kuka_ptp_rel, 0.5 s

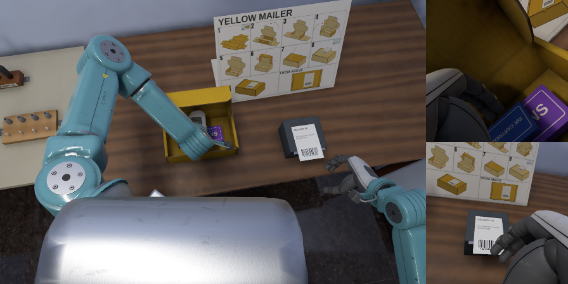R joints 38 45 -34 118 63 -76 39, 432 -146 975, -27 35 -90, 93 33 -15, 48, tips 15 15 125, 21 79 125, 4 78 125. L joints 82 41 -123 123 31 -92 143, 381 239 836, 0 0 -100, -73 -69 0, 51, tips 15 -13 124, 21 -80 126, 4 -80 125. Torso joints 345. Base. Camera 110 5 1736, 28 19 -94, 58 -81 1

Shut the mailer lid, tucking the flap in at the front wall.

R: GRIP(48.5)
L: PTP_REL {A1 2.52, A2 1.61, A3 1.91, A4 4.13, A5 2.61, A6 -2.82, A7 -1.18}
L: GRIP(51.0)
